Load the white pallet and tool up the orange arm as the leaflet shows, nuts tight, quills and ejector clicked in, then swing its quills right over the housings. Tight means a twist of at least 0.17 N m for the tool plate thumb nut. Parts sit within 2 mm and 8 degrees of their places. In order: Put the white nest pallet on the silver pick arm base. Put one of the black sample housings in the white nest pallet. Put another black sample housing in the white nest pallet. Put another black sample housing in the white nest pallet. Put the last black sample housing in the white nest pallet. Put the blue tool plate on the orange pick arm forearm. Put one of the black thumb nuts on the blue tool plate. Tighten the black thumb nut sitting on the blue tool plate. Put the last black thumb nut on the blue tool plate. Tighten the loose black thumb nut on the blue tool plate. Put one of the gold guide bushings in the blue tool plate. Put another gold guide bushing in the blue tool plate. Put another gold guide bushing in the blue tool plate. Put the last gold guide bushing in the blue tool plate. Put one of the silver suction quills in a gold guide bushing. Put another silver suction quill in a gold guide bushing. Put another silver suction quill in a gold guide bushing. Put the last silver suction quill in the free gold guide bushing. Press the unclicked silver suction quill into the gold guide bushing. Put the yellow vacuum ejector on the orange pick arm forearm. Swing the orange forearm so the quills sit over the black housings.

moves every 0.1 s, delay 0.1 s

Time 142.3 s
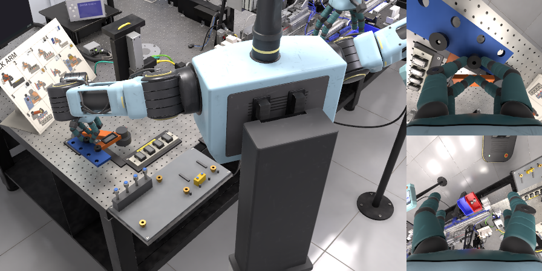C542 R602672554500600500405500470112t519434631i519566631m481566631r481434631e653628498 L403768549500600500405500531018t519517630i519483631m481494627r481507627e417679482

L508499490500576500500
L506499489500575500500
L504499488500575499500
L502499487500575499500
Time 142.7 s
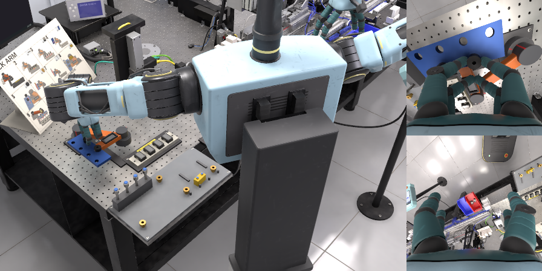C542 R602672554500600500405500470112t519434631i519566631m481566631r481434631e653628498 L405768546500600500461500592018t519517630i519483631m481494627r481507627e416677479

L499499487500576500500
L497499488500576500500
L494499489500576500500
L492499490500575500500
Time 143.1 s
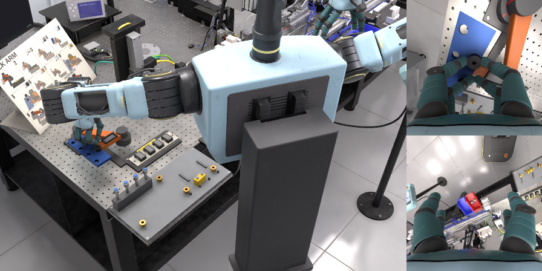C542 R602672554500600500405500470112t519434631i519566631m481566631r481434631e653628498 L406768543500600500533500594018t519517630i519483631m481494627r481507627e414676476

L491499492500575500500
L489499494500575500500e499496500
L488499497500576500500
L488499499500576500500
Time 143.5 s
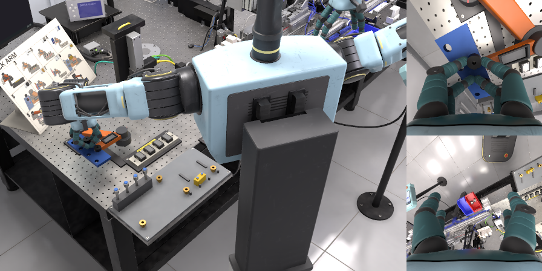C542 R602672554500600500405500470112t519434631i519566631m481566631r481434631e653628498 L403768540500600500596500528018t519517630i519483631m481494627r481507627e414676474

L489499502500576500500
L490499504500574500500
L492499505500566500500
L494499505500555500500
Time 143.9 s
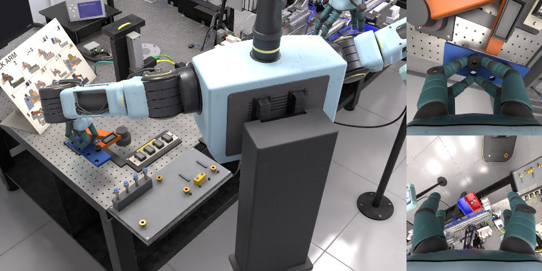C542 R602672554500600500405500470112t519434631i519566631m481566631r481434631e653628498 L399768541500600500585500447018t519517630i519483631m481494627r481507627e414676475

L497499503500536500500
hold
hold
L500499499
